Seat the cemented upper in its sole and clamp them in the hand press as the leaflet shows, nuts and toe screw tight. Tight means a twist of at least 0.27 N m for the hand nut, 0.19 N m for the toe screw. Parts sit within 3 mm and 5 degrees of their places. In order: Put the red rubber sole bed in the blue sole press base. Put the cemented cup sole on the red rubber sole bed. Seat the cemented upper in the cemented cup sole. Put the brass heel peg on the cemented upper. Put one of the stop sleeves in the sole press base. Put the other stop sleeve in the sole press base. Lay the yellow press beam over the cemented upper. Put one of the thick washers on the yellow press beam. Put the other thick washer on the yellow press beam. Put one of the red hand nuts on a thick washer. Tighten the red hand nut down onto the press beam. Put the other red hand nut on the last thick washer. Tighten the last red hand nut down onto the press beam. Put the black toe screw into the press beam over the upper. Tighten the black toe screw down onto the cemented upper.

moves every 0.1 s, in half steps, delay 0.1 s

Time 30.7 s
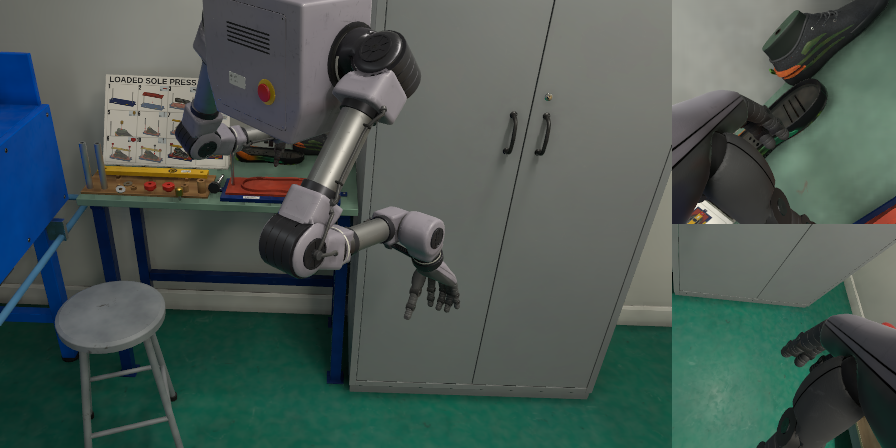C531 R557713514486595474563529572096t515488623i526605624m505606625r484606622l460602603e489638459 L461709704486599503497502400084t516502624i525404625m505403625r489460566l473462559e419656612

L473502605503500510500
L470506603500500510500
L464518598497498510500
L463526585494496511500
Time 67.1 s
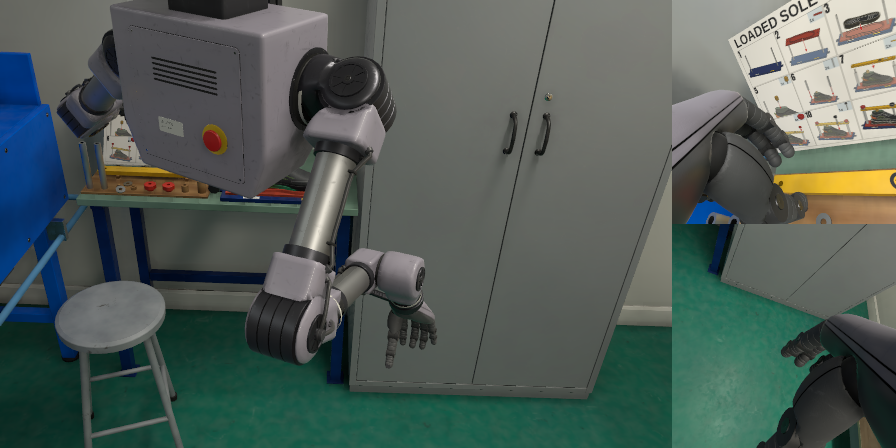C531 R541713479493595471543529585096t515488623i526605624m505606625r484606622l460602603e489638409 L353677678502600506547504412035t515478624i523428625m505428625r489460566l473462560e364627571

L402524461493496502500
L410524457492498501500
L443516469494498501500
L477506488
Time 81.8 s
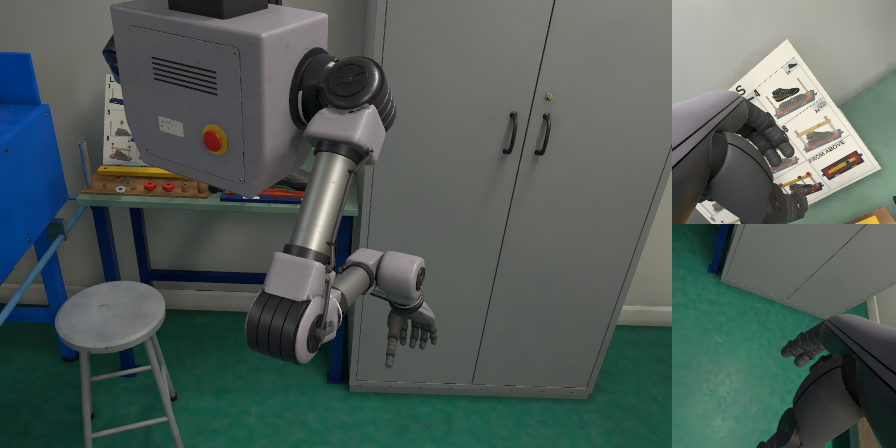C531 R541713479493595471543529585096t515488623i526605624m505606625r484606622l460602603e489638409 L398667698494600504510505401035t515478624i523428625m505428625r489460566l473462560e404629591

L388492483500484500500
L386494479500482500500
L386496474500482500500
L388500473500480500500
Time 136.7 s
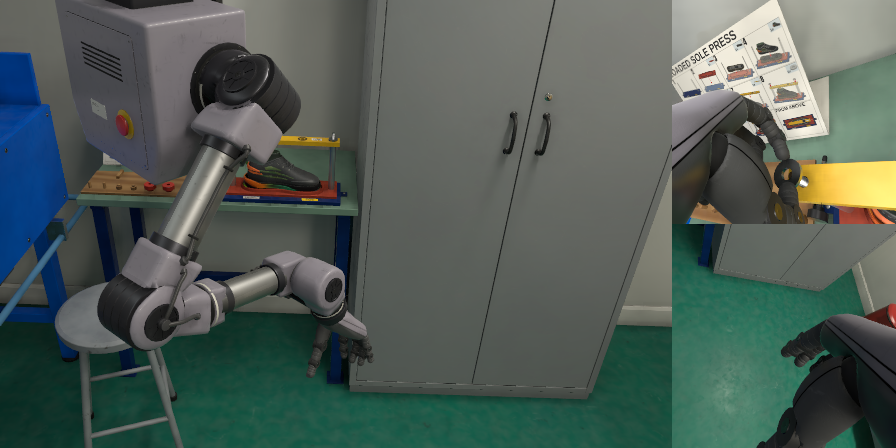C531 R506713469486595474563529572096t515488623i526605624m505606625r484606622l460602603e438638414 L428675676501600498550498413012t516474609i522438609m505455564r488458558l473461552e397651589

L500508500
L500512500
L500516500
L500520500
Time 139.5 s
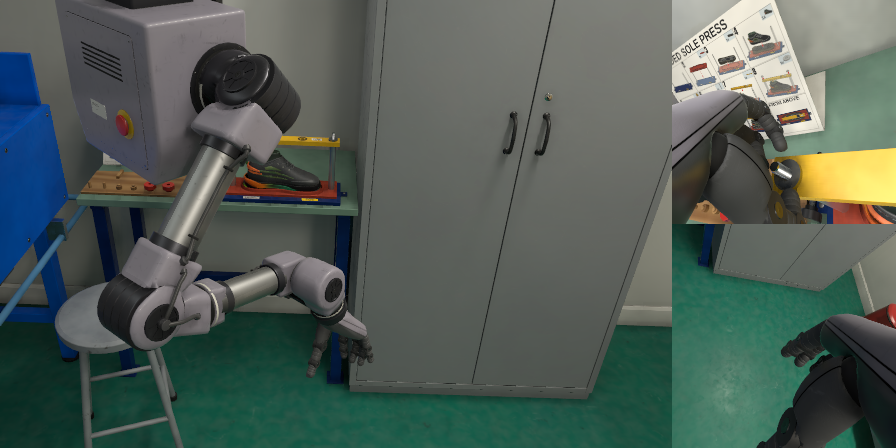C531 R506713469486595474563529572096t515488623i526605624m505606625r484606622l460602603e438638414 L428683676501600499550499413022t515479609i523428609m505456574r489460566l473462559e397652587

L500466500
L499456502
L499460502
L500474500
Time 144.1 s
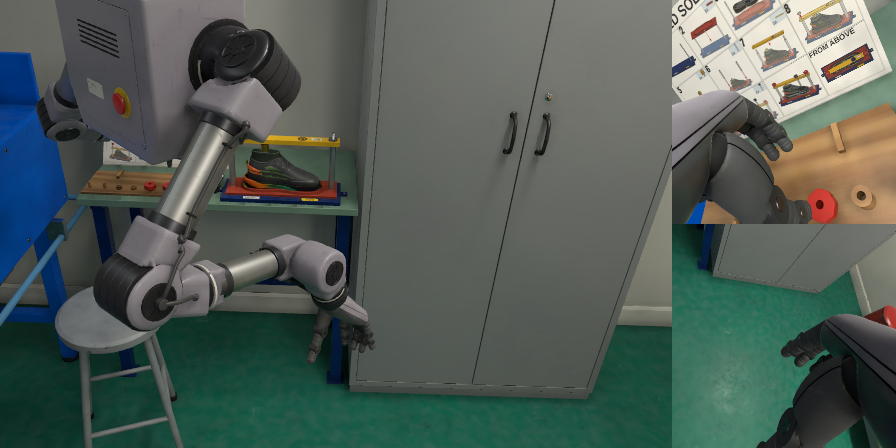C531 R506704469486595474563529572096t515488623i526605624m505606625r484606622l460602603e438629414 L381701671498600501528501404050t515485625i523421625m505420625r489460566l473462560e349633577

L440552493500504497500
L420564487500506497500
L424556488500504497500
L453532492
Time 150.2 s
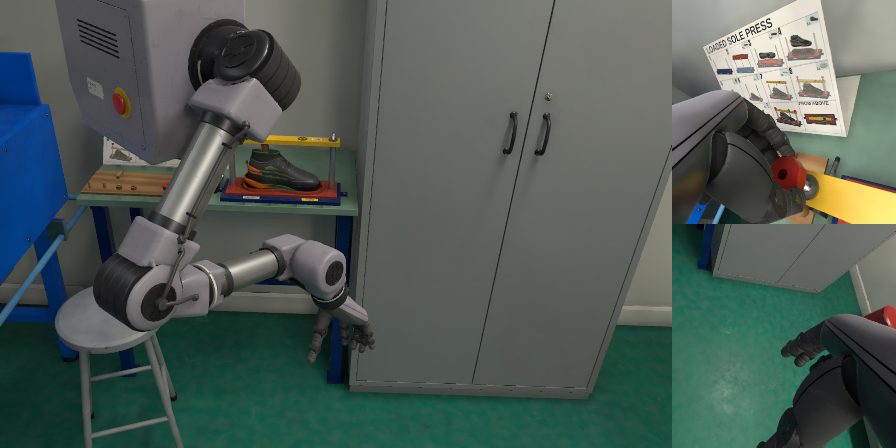C531 R506704469486595474563529572096t515488623i526605624m505606625r484606622l460602603e438629414 L429670676501600500570500428028t515474624i522432625m505430625r488457555l472460551e406641589

hold
L498500499
Lt502477493i499511498m500512496
hold
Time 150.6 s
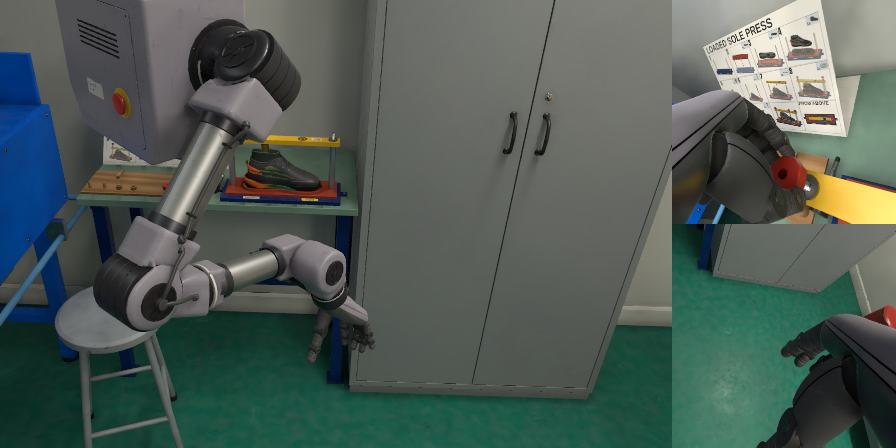C531 R506704469486595474563529572096t515488623i526605624m505606625r484606622l460602603e438629414 L429670676501600500570500428028t515474624i522432625m505430625r488457555l472460551e406641589

hold
L499502502
L499506502t502479494i499510497m500511496
L499508502499498502500
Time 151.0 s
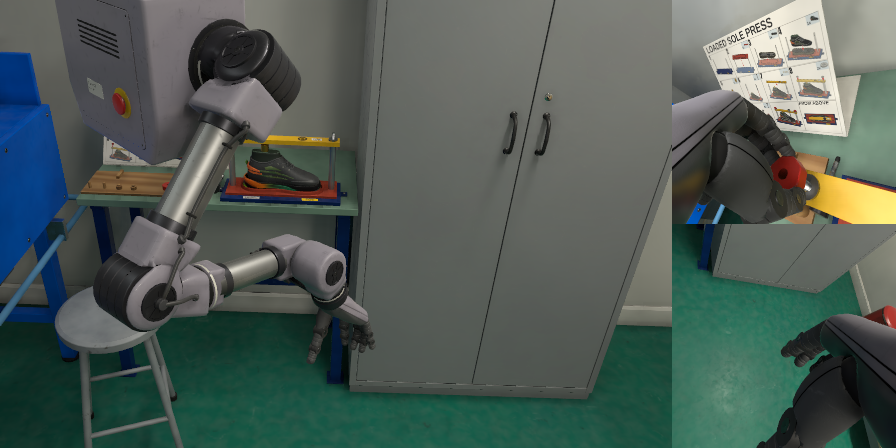C531 R506704469486595474563529572096t515488623i526605624m505606625r484606622l460602603e438629414 L429670676501600500570500428028t515474624i522432625m505430625r488457555l472460551e406641589

L502510501t502481494i499509497m500510496
L502514501t502481495m500510497
L500518500
L498520499t502479493i499510497m500511496
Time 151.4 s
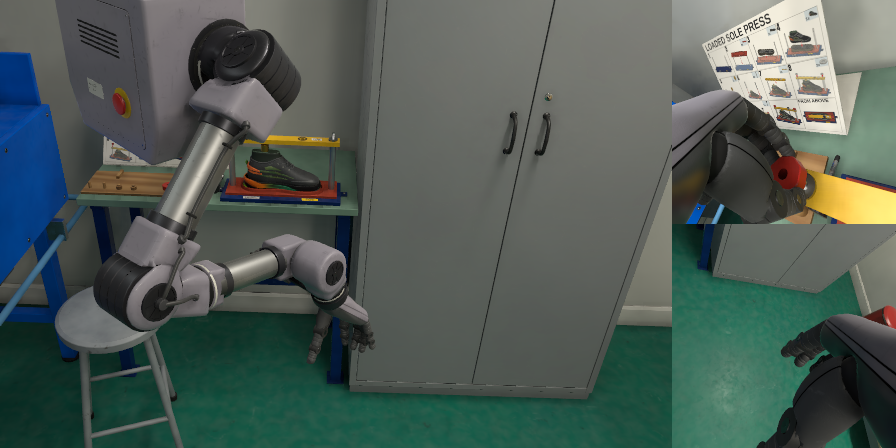C531 R506704469486595474563529572096t515488623i526605624m505606625r484606622l460602603e438629414 L429673676500600500570500429028t516474624i522432625m505430625r488457555l472460551e406641589

L500520500t502478493
L500514500
Lt502477493i499511497
Lt502476492m500511496
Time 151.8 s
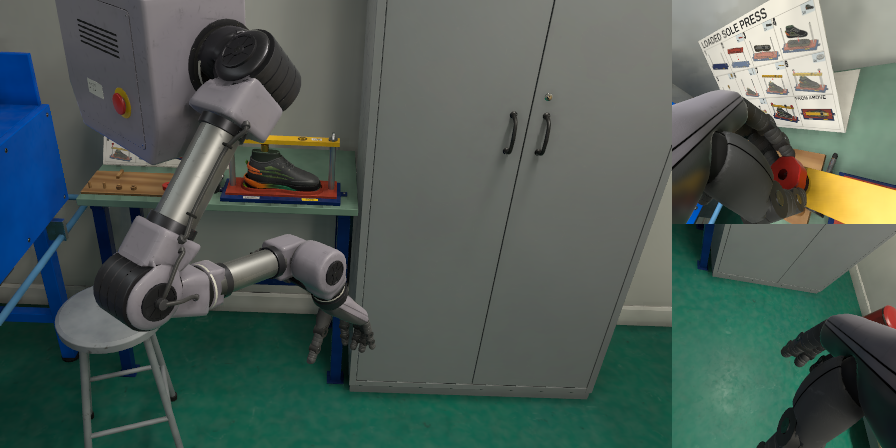C531 R506704469486595474563529572096t515488623i526605624m505606625r484606622l460602603e438629414 L429675676500600500570500429028t516474624i522432625m505431624r488457555l472460551e406641588

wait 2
Lt501477493i499510498
L497504498500508500500
L497504498500542500500t501478494m500510497
L498504496500582500500t501480494i499509498
L496504495500604500500t501481495i500508498m500509497
L495504496500608500500t501482495m500508497
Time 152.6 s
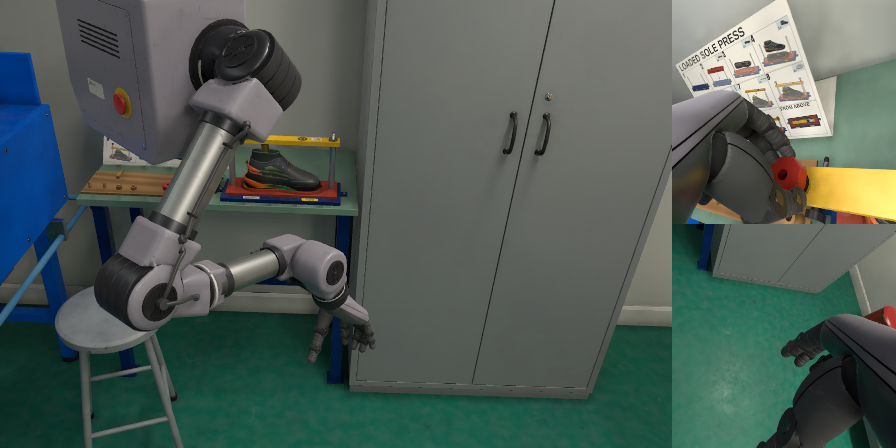C531 R507704469486595474563529572096t515488623i526605624m505606625r484606622l460602603e438629414 L429676676500600500548500412028t515474624i522432625m505431624r488457555l472460551e399644586

L497504498500610500500
L497504498500612500500t500482495i500507498m500508498
L497504498498610499500
L497504498498610499500
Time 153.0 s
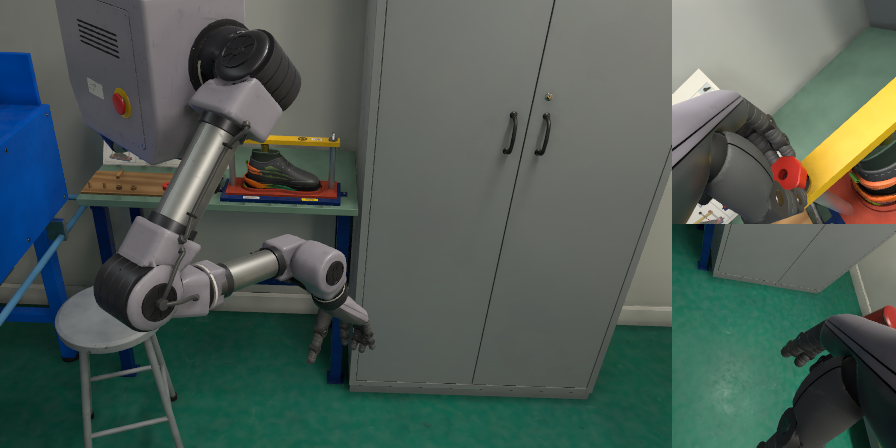C531 R506704469486595474563529572096t515488623i526605624m505606625r484606622l460602603e438629414 L429676676499600500484500401028t516475624i522432625m505431624r488457555l472460551e376641586

L496504499498610499500t500480494i500509498m500509497
L496504499500610497500
L496504499500608497500t500478494
L494504501498610499500m500510497
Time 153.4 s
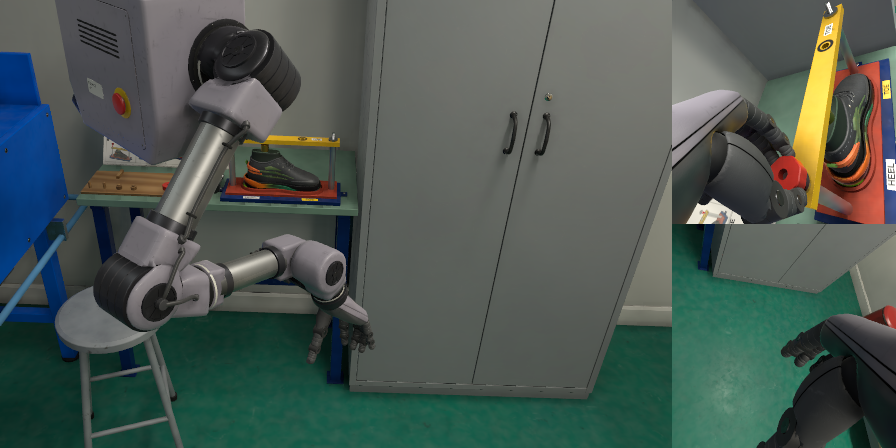C531 R506704469486595474563529572096t515488623i526605624m505606625r484606622l460602603e438629414 L429676675499600500415499448028t516474624i522432625m505431624r488457555l472460551e365630596

L496504502500610500500i499510498
L498504503500610500500
L499504502500598500500t499480494
L499504502499586502500
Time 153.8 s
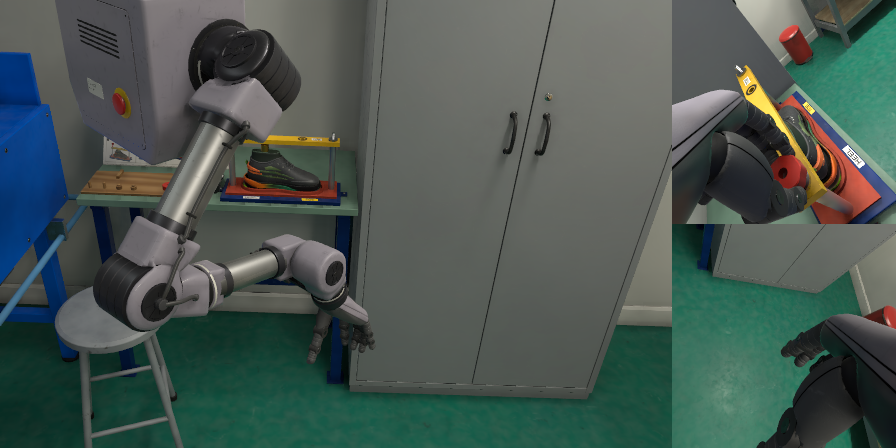C531 R506704469486595474563529572096t515488623i526605624m505606625r484606622l460602603e438629414 L428676676500600501402500520028t516473624i522431625m505430625r488457555l472460551e379623608

L500502500499570502500t499487496i500507498m500507498
L501500498499546502500t500496499i500502499m500502499
L501498498t500501500i500499500m500501500
Lm500499500
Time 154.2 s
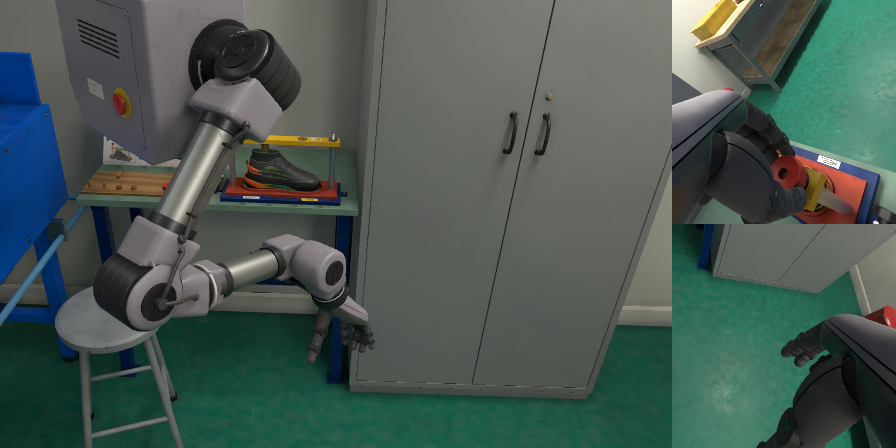C531 R507704469486595474563529572096t515488623i526605624m505606625r484606622l460602603e438629414 L428676676500600500423500564029t516474624i522431625m505430625r488457555l472460551e399613617

L500498500500496500500t500501500i500499500m500499500
L500500503500468500500i500499500m500499500
L500500500500440500500t500502500i500497500m500497500
L500500497500422500500t499507500i501493500m500493500r500501503l500501503
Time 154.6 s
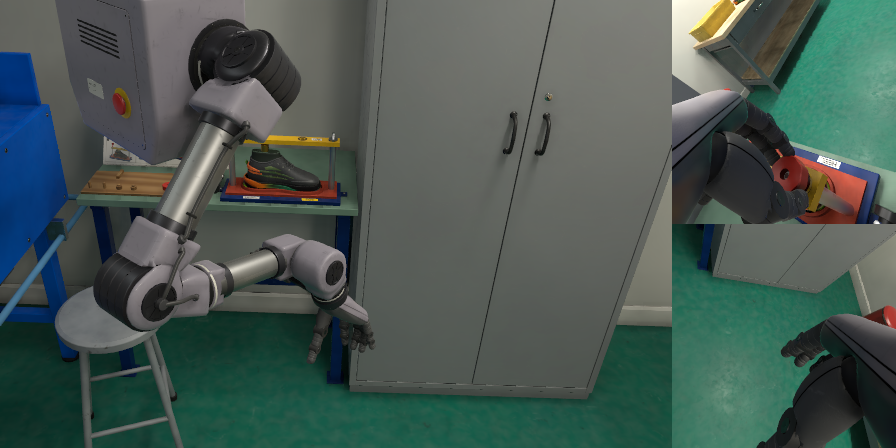C531 R507704469486595474563529572096t515488623i526605624m505606625r484606622l460602603e438629414 L428675676500600500419500559033t517476624i523429625m505429625r488457555l472460551e397615616

L500500497500408500500i501493500m500493500r500502506l500501504
L501500498501394498500i500496500r500502508l500501504
L502500497501388498500m500499500r500502506l500501505
L505500496501386496500i500501500m500502500r500501505
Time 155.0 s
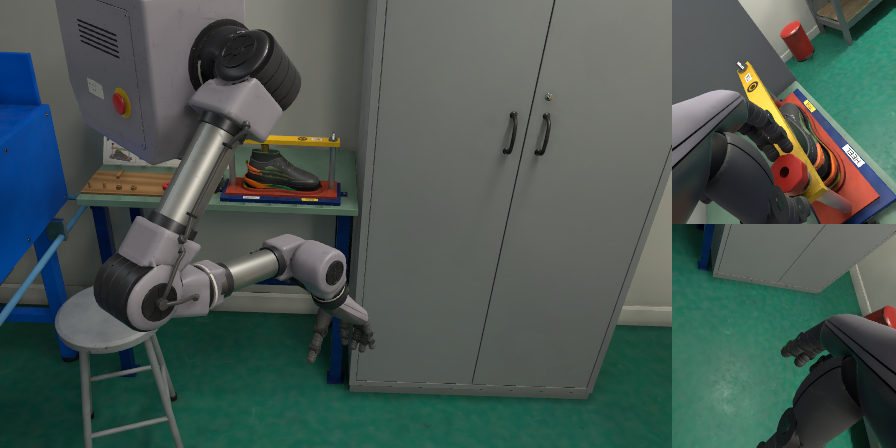C531 R506704469486595474563529572096t515488623i526605624m505606625r484606622l460602603e438629414 L428676676498600500400498499046t516483624i523422625m505421625r489459561l473461555e373625604

L506498499501384496500l500501504
L506500499502386497500
L504500501503386500500
L503500502503386500500
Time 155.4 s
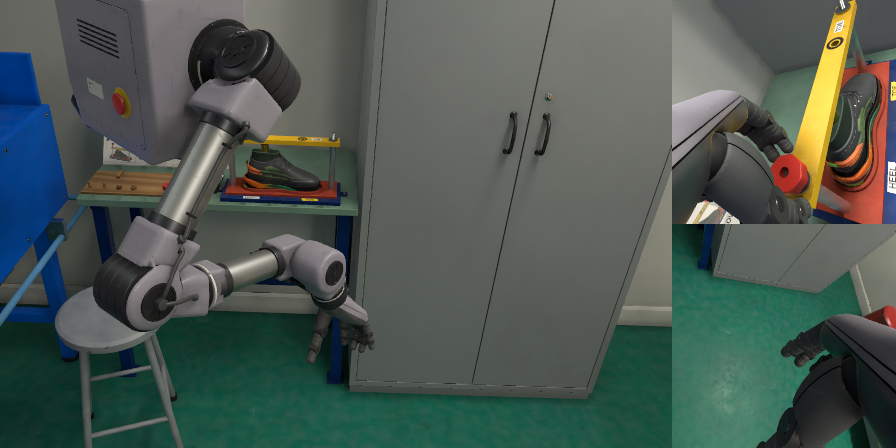C531 R506704469486595474563529572096t515488623i526605624m505606625r484606622l460602603e438629414 L428675675500600498432499427046t515483624i523423625m505423625r489460566l473462559e365633592

L502498504502384501500
L500500503502382501500
L502500501502384501500
L502500501500384503500
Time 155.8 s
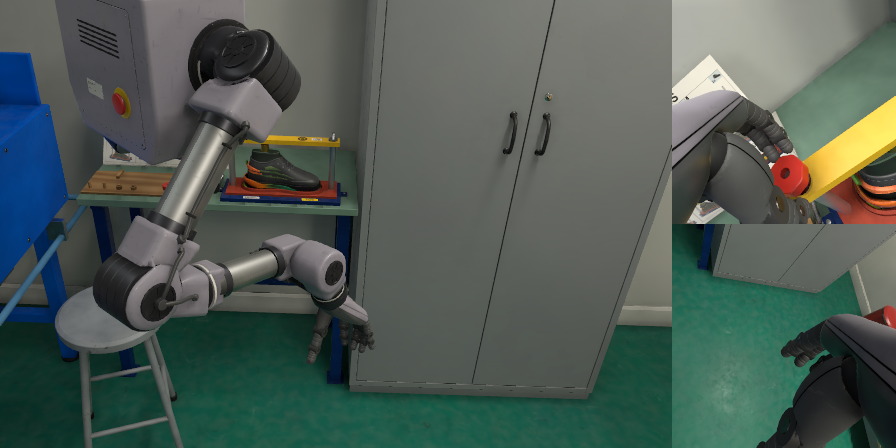C531 R506704469486595473563529572096t515488623i526605624m505606625r484606622l460602603e438629414 L429675676502600499506499400046t515483624i523423625m505423625r489460566l473462560e384643585

L500498503499384504500
L500498503499384504500t500498500i500502500m500501500
L500498503500384503500t500495500i499505500m500505500
L500498500500394503500t500492500i499508500m500508500
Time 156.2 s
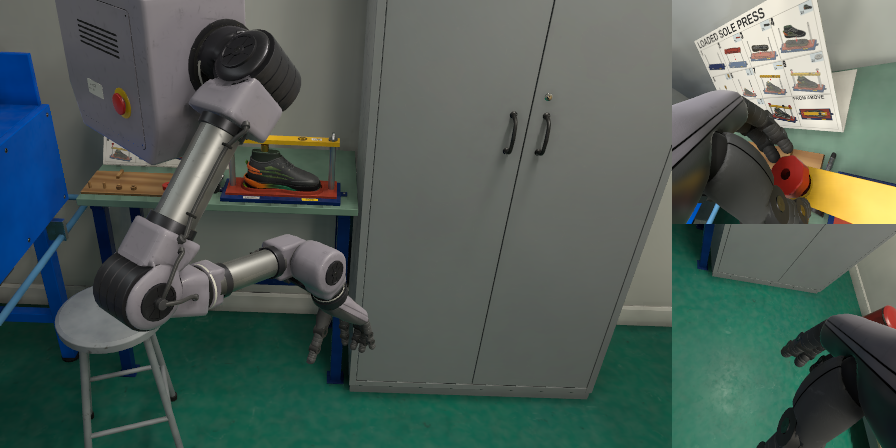C531 R506704469486595474563529572096t515488623i526605624m505606625r484606622l460602603e438629414 L428676676502600500576499435045t515483624i523423625m505423625r489460566l473462560e407641589

L500498500499434504500t499496500i500505500m500504500
Lt499497500i500505500m500504500
Lt500499500i500501500m500501500
L498500499500500500500t502484496i499507498m500507498r500499499l500500498
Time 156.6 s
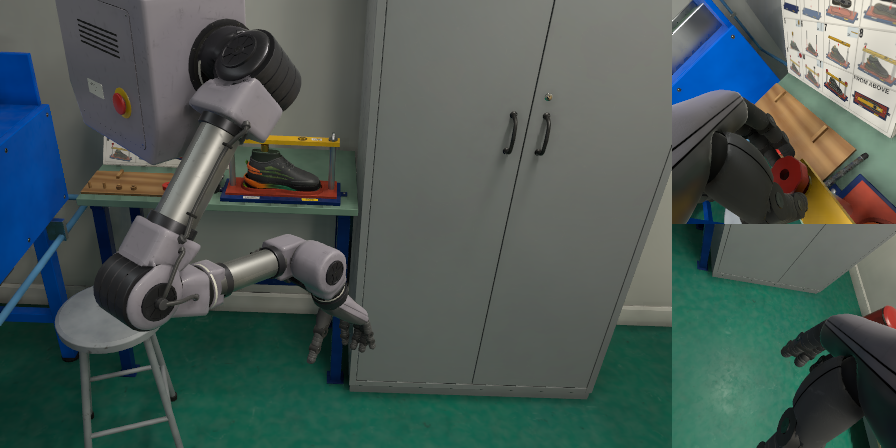C531 R507704469486595474563529572096t515488623i526605624m505606625r484606622l460602603e438629414 L428675676500600500598500479034t515478624i523430625m505429625r489460566l473462560e419632597

Lt503470490i499514496m500513495r500500497
Lt503468489i499515496m500514495l500500497
L500498500500510500500i499516496m500515495r500500497
L500500500500550500500t504467488i499517495m500515494r500500497l500500498
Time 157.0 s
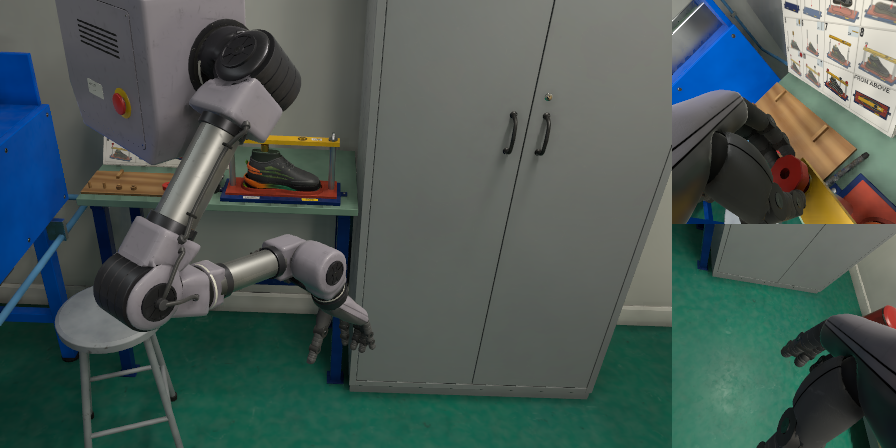C531 R507704469486595474563529572096t515488623i526605624m505606625r484606622l460602603e438629414 L429676676500600500598500479029t514475624i522432625m505432624r489460563l473462558e419632597

L500500500500590500500t504469489i499516495l500500498
L500500500500612500500t504473491i499514496m500512495r500500497l500500498
L500500500500614500500t503477493i499512497m500510497l500500498
L501500498501616498500t502479494i499511497m500509497r500499497l500499498
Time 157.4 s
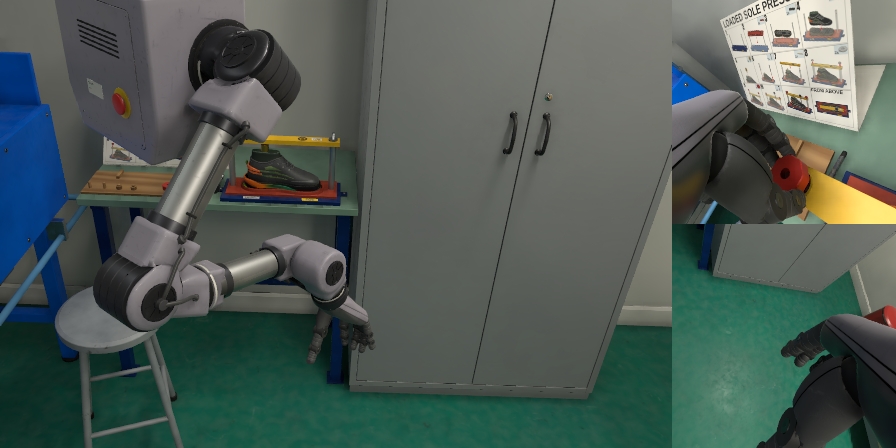C531 R506704469486595474563529572096t515488623i526605624m505606625r484606622l460602603e438629414 L429676676500600500575500434028t514475624i522432625m505432624r489460560l473462555e408641589

L500500497501616498500t502481495i499510497m500508497l500499498
L500500497500616500500t502483496i499509498m500508498r500499498l500499498
L500500497498614499500t502484496m500507498r500499498l500499498
L500500497498616499500r500499499
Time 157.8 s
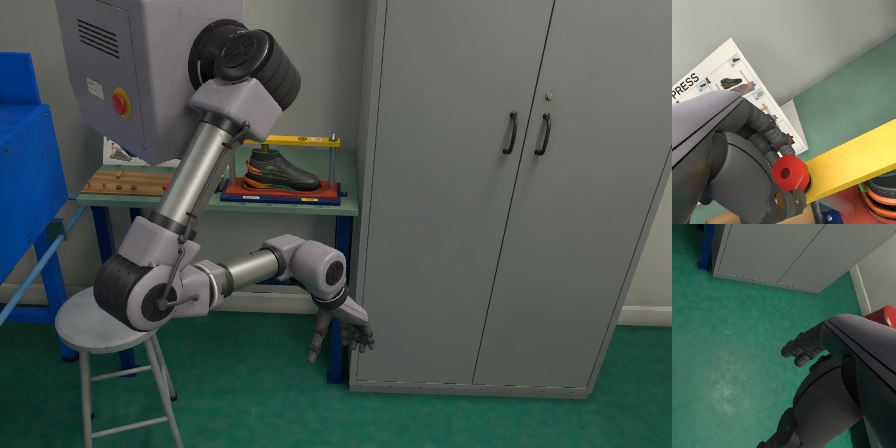C531 R506704469486595474563529572096t515488623i526605624m505606625r484606622l460602603e438629414 L429676676499600500504500400029t515476624i522431625m505432625r488459557l473461553e385644585

L500500497500614497500t501483496m500508497r500498499l500499499
L500500497498614496500
L498500499497614498500t501481495i499511497m500509497
L498502499498614499500
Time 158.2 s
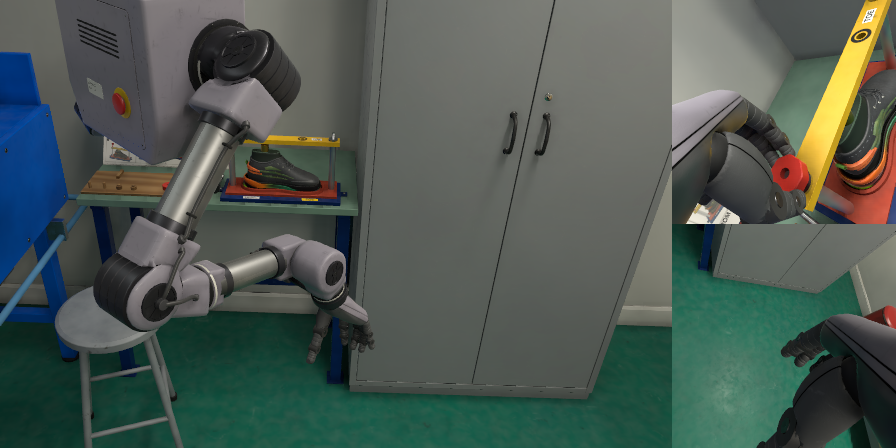C531 R506704469486595474563529572096t515488623i526605624m505606625r484606622l460602603e438629414 L428676676499600500430499429029t514475624i522431625m505431625r488457556l472460551e365633592

L497502498498614499500
L496500499498614499500
L497500500498610499500
L497500500497602500500
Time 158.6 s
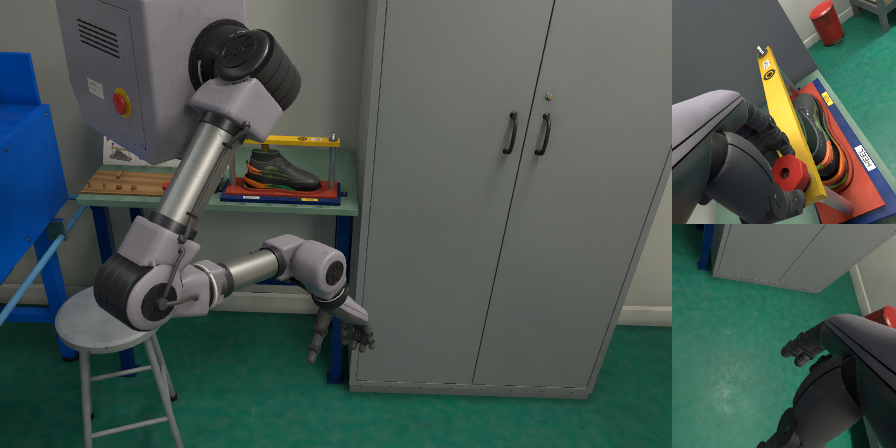C531 R506704469486596474563529572096t515488623i526605624m505606625r484606622l460602603e438629414 L428676676499600501400499500029t514475624i522431625m505431625r488457556l472460551e373625604

L497500500497590500500
L498500499499574502500t501487497i499508498m500506498
L500498497499544502500t500497500i500502500m500502500
L500500497498516503500t500501500i500499500m500499500
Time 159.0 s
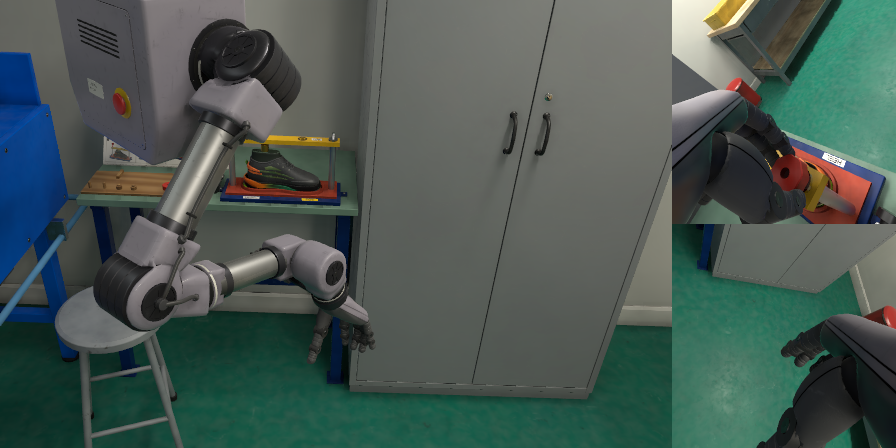C531 R507704469486595474563529572096t515488623i526605624m505606625r484606622l460602603e438629414 L428676676501600501420501560029t514475624i522431625m505431625r488457556l472460551e397615616

L500500497498504503500
L498500499500494503500t500500499i500499500m500499500
L498502499502466501500t500500499i500499500m500499500
L498502499500440500500t500503500i500496500m500496500
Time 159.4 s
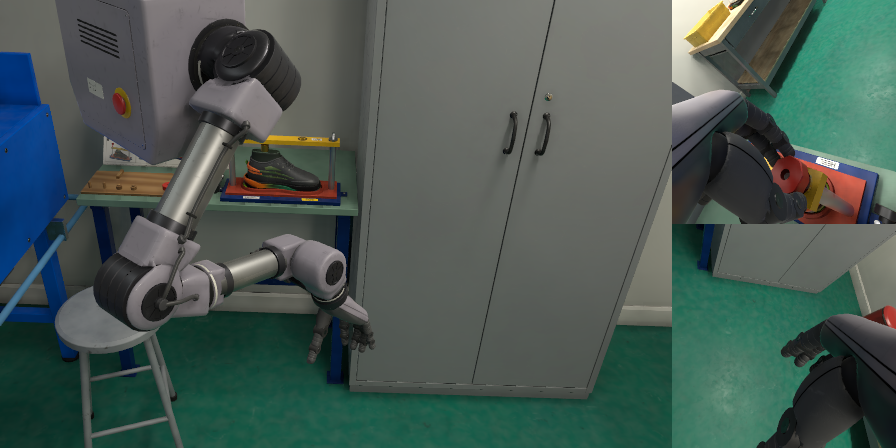C531 R506704469486595474563529572096t515488623i526605624m505606625r484606622l460602603e438629414 L428676676500600500425500566033t514478624i523430625m505430625r488457556l472460551e401612617

L497500498498424499500t501507500i501494500m500494500r500502504l500501503
L500500500500408500500t501506501m500494500r500503506l500501504
L501500498501392498500m500497500r500503507l500501505
L504500495500384497500t500501500r500501506l500501505
